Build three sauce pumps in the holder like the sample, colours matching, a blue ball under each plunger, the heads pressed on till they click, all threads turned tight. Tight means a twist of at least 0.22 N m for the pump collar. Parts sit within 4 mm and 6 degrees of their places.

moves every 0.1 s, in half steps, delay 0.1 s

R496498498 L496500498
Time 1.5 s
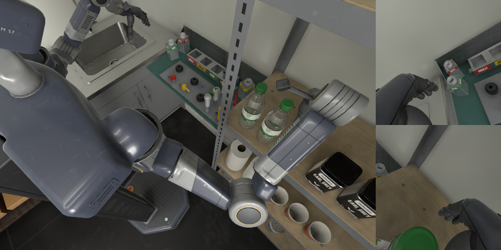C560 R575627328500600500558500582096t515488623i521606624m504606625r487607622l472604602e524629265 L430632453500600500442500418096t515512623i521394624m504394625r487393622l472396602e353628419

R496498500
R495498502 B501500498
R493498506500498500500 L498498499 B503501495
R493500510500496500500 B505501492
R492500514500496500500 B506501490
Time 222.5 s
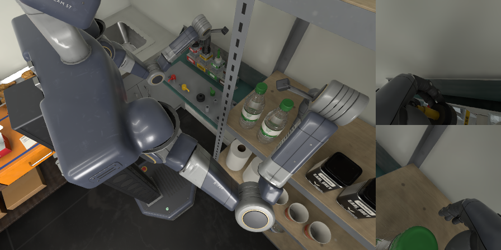C560 R574627327500600500558500581096t515488623i521606624m504606625r487607622l472604602e528630263 L509674466499600499468499405039t516480624i524426625m506427625r490459564l479461558e438663413

L497498501498600499500t500479495i499512498m500510497r500500497l501500497
L497498501498600499500
L497498501501602498500r500500497l500500498
L497498501499602497500r500499497l500500498
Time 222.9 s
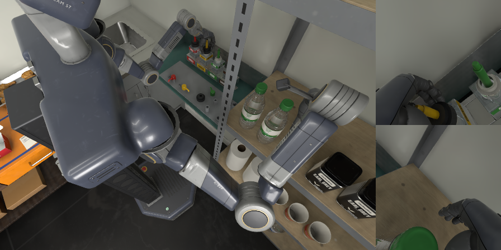C560 R575627328500600500558500581096t515488623i521606624m504606625r487607622l472604602e528630263 L509674466498600500411499454038t515480624i524427626m506427625r490460560l479461555e433663419

L497498501498602499500
L497498501500602500500r500499498l500499498
L497498501500602500500
L496498500498600499500
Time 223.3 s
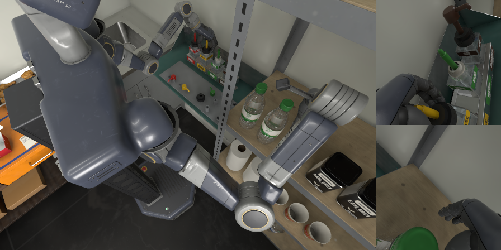C560 R574627328500600500558500581096t515488623i521606624m504606625r487607622l472604602e528630263 L509674466499600501404499528038t515480624i524427626m506427625r490459558l479460553e436653431

L496498500498588499500r500499499l500499499
L496498498500550500500
L496498498500516500500
hold
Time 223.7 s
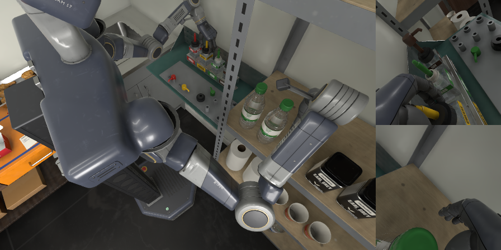C560 R575627328500600500558500581096t515488623i521606624m504606625r487607622l472604602e528630263 L509674466500600501430499571038t515480624i524427626m506427625r490458557l478459552e441643437

hold
hold
hold
Lt499480495r499499499l500499499
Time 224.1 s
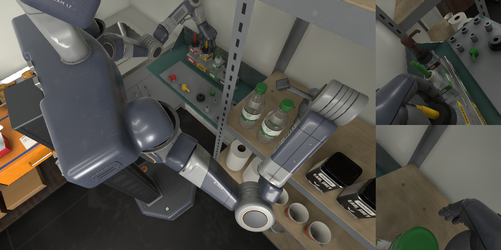C560 R574627328500600500558500581096t515488623i521606624m504606625r487607622l472604602e528630263 L509674466500600500430500572038t515480624i524427626m506427625r490458557l478459551e441643437

Lt499484497i499508498m500507498r500499499
L498498499500498500500t500495499i500503499m500503499r500500499l501500500
L498498499500488500500t501501500i500499500m500499500r500501501l500501501
L498498499502454501500t501502500i500498500m500498500
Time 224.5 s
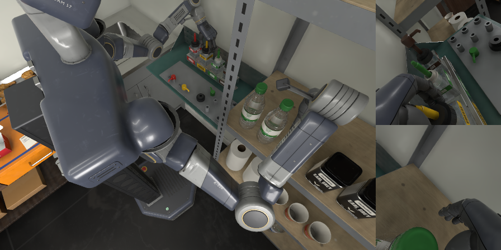C560 R575627328500600500558500581096t515488623i521606624m504606625r487607622l472604602e528630263 L509674466500600500429499570040t515481624i524426625m506426625r490457556l478459551e440644437

L496500500502418501500t500503500i500496500m500497500
L496500498500402500500t500503500m500497500
L496498498500398500500
L499498497500398500500i500499500r500500501
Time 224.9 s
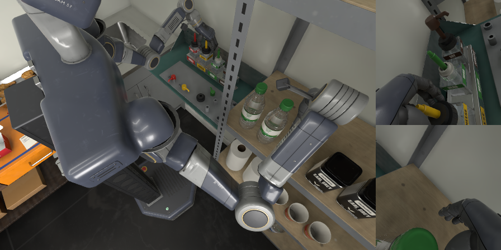C560 R574627328500600500558500581096t515488623i521606624m504606625r487607622l472604602e528630263 L509674466499600500401499517046t515484624i524422625m506423625r490458557l478459552e434658426

L498498499500398500500r500500502l501501504
L498500499500400500500t500499500i499500500r500501506l501501503
L498500499500400500500
L498500499500398500500r500501503l501502503
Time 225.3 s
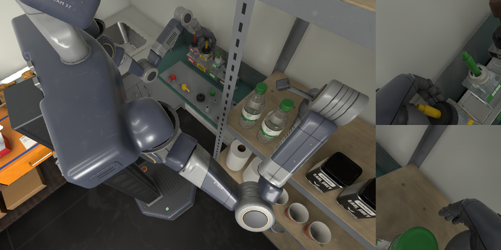C560 R575627328500600500558500581096t515488623i521606624m504606625r487607622l472604602e528630263 L509674466499600499418499443047t515485624i524422625m506423625r490459561l478460555e433664416

L498500499500398500500r500500502
L500500500500398500500r500500502e546480496
L500500500501398503500r500500502l500500502
L498498499501398503500r500500502
